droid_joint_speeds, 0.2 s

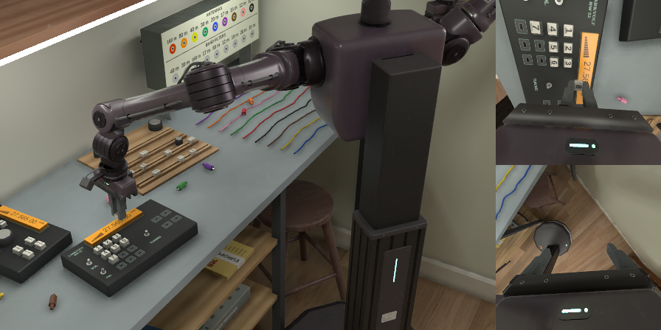R joints 16 136 -6 125 -72 43 123, 326 -393 329, 0 0 -100, 0 -100 0, 110. L joints 70 132 -100 93 -60 12 -5, 81 677 99, 7 4 -100, 85 53 8, 15. Torso joints 805. Base. Camera -1244 736 1038, 81 -25 -53, -31 -95 -3

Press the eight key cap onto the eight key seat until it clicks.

[0.00, 0.00, 0.00, 0.00, 0.00, 0.00, 0.00, 0.00, -0.15, 0.22, -0.29, -0.25, 0.13, 0.25, -0.41, 1.00, 0.000, 0.000, 0.000, 0.00]
